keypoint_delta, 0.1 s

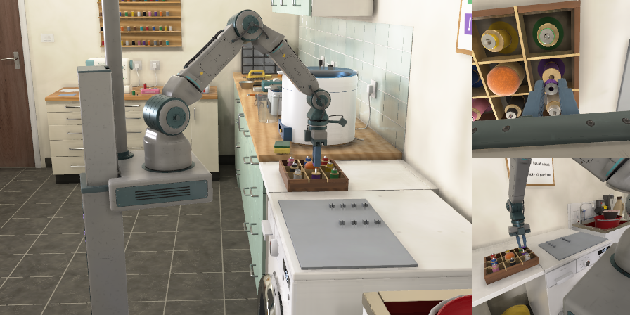R 279 532 1860, 0 100 0, 5 0 -100, 19. Base. Camera 624, 0 27 96, 100 0 0

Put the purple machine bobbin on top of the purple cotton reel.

R500507499501500481499500519 B500500500
